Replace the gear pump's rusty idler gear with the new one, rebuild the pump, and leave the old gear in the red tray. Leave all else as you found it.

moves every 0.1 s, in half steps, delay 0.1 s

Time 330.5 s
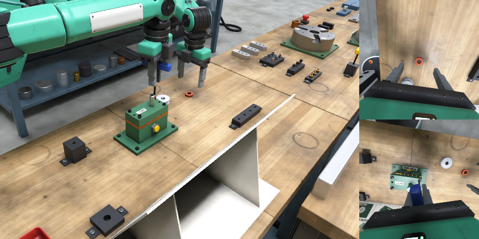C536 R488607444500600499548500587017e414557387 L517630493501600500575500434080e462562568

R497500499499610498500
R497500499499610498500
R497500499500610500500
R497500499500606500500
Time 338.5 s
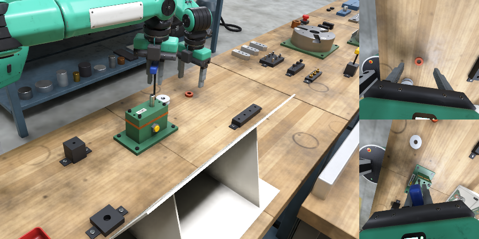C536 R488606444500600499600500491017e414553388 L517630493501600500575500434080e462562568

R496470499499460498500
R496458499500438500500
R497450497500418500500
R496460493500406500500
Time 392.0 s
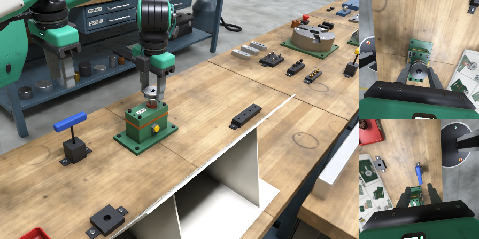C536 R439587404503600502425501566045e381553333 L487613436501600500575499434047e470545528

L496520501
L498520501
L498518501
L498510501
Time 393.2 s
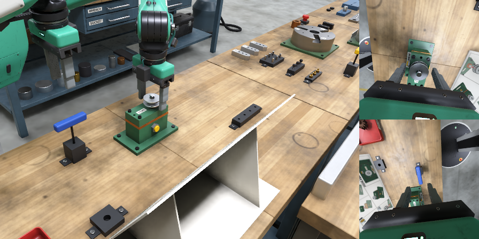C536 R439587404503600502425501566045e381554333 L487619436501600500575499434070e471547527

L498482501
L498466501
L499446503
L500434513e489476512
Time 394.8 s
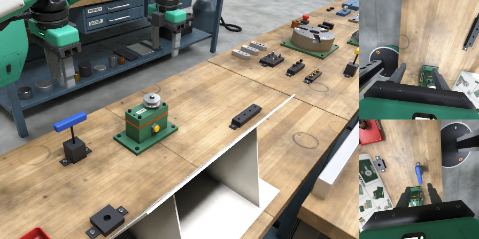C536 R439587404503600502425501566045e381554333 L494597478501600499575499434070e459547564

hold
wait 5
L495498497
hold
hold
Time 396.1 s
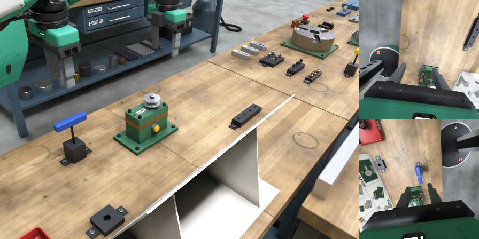C536 R439587404503600502425501566045e381554333 L493597477501600500575499434070e459547564

hold
hold
hold
hold
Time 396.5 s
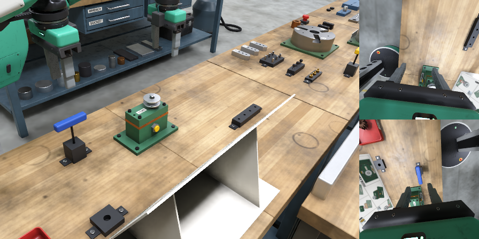C536 R439587404503600502425501566045e381554333 L493597477501600500575499434070e459547564

done
